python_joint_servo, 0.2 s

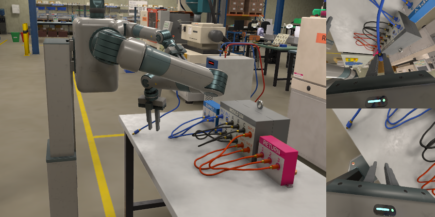R joints 73 8 -110 133 -130 83 79, 330 52 981, 14 17 -98, 77 -63 0, 29. L joints 98 67 -100 131 -99 37 12, 557 171 1239, 42 -63 -65, 84 55 0, 17. Torso joints 895. Base. Camera -99 -1466 1544, 29 92 -28, 96 -29 3
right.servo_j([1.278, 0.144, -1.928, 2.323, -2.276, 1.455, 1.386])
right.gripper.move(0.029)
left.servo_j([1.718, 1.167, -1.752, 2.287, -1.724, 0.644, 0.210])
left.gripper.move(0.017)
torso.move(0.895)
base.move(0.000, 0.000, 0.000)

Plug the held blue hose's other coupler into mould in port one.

right.servo_j([1.222, 0.043, -1.945, 2.190, -2.322, 1.434, 1.378])
left.servo_j([1.712, 1.128, -1.740, 2.296, -1.820, 0.655, 0.341])
left.gripper.move(0.000)
